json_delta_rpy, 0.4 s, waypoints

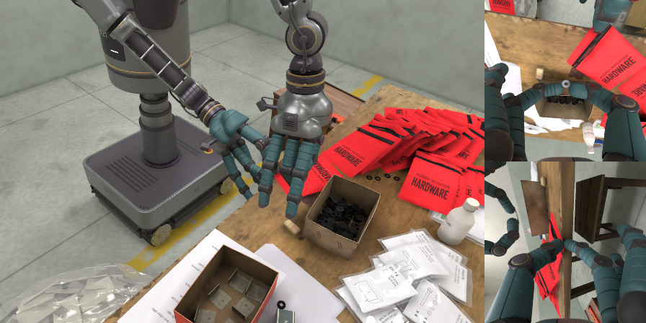R 160 770 3, 0 94 -34, -1 -34 -94, 0, tips 0 -17 233, 37 124 232, 0 9 236, -37 125 232. L 215 902 102, 4 18 -98, -99 -13 -6, 10, tips 0 22 207, 37 -131 229, 0 -16 211, -37 -137 227. Camera 825 1182 691, -60 -47 -65, -65 76 5

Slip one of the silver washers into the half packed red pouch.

{"right": {"position": {"x": -0.3, "y": 0.0, "z": -0.1}, "thumb": {"thumb_x": 0.0, "thumb_y": -2.0, "thumb_z": -2.0}, "index": {"index_x": 0.0, "index_y": 22.0, "index_z": -12.0}, "middle": {"middle_x": 0.0, "middle_y": 2.0, "middle_z": -3.0}, "ring": {"ring_x": 0.0, "ring_y": 20.0, "ring_z": -11.0}}, "left": {"position": {"x": -5.5, "y": -5.3, "z": 5.2}, "rotation": {"roll": 0.9, "pitch": -4.0, "yaw": 12.4}, "grip": 0.00, "thumb": {"thumb_x": 0.0, "thumb_y": -3.2, "thumb_z": -1.8}, "index": {"index_x": 0.0, "index_y": -0.1, "index_z": -0.1}, "middle": {"middle_x": 0.0, "middle_y": 4.0, "middle_z": -2.4}, "ring": {"ring_x": 0.0, "ring_y": 0.1, "ring_z": 0.1}}}
